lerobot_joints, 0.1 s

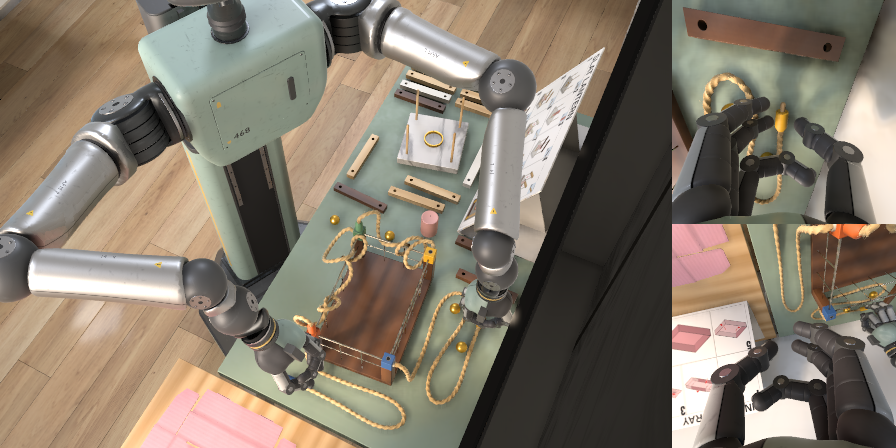R joints 116 55 -114 118 -55 1 41, 561 -187 231, 35 30 -89, -42 90 14, 15, tips 0 -16 145, 23 20 147, 0 17 147, -23 -21 97. L joints 95 24 -124 78 -61 11 -4, 596 202 26, -2 3 -100, 86 51 0, 23, tips 0 21 145, 23 -25 146, 0 -20 147, -23 22 97. Torso joints 722. Base. Camera 990 -337 1442, -46 25 -85, 56 83 -6
{"right_j1.pos": 116.5, "right_j2.pos": 54.6, "right_j3.pos": -114.3, "right_j4.pos": 118.2, "right_j5.pos": -55.3, "right_j6.pos": 1.4, "right_j7.pos": 40.8, "right_grip.pos": 12, "right_thumb_x.pos": 0.0, "right_thumb_y.pos": -16.2, "right_thumb_z.pos": 145.4, "right_index_x.pos": 23.0, "right_index_y.pos": 19.5, "right_index_z.pos": 146.8, "right_middle_x.pos": 0.0, "right_middle_y.pos": 16.5, "right_middle_z.pos": 147.1, "right_ring_x.pos": -23.0, "right_ring_y.pos": -21.5, "right_ring_z.pos": 96.9, "left_j1.pos": 95.3, "left_j2.pos": 23.8, "left_j3.pos": -123.9, "left_j4.pos": 77.6, "left_j5.pos": -61.4, "left_j6.pos": 11.0, "left_j7.pos": -4.3, "left_grip.pos": 18, "left_thumb_x.pos": 0.0, "left_thumb_y.pos": 21.0, "left_thumb_z.pos": 144.7, "left_index_x.pos": 23.0, "left_index_y.pos": -24.7, "left_index_z.pos": 146.5, "left_middle_x.pos": 0.0, "left_middle_y.pos": -19.5, "left_middle_z.pos": 146.8, "left_ring_x.pos": -23.0, "left_ring_y.pos": 21.5, "left_ring_z.pos": 97.2, "t1.pos": 722.2, "forward.pos": 0.0, "left.pos": 0.0, "turn_left.pos": 0.0}

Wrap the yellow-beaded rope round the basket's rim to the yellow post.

{"right_j1.pos": 116.4, "right_j2.pos": 54.6, "right_j3.pos": -114.3, "right_j4.pos": 118.1, "right_j5.pos": -55.2, "right_j6.pos": 1.3, "right_j7.pos": 40.8, "right_grip.pos": 12, "right_thumb_x.pos": 0.0, "right_thumb_y.pos": -16.1, "right_thumb_z.pos": 145.4, "right_index_x.pos": 23.0, "right_index_y.pos": 19.4, "right_index_z.pos": 146.8, "right_middle_x.pos": 0.0, "right_middle_y.pos": 16.4, "right_middle_z.pos": 147.2, "right_ring_x.pos": -23.0, "right_ring_y.pos": -21.5, "right_ring_z.pos": 97.6, "left_j1.pos": 94.4, "left_j2.pos": 23.6, "left_j3.pos": -124.1, "left_j4.pos": 77.0, "left_j5.pos": -60.8, "left_j6.pos": 10.5, "left_j7.pos": -4.5, "left_grip.pos": 18, "left_thumb_x.pos": 0.0, "left_thumb_y.pos": 20.6, "left_thumb_z.pos": 144.4, "left_index_x.pos": 23.0, "left_index_y.pos": -24.2, "left_index_z.pos": 146.4, "left_middle_x.pos": 0.0, "left_middle_y.pos": -19.8, "left_middle_z.pos": 146.9, "left_ring_x.pos": -23.0, "left_ring_y.pos": 21.6, "left_ring_z.pos": 98.3, "t1.pos": 722.3, "forward.pos": 0.1, "left.pos": -0.1, "turn_left.pos": 0.0}
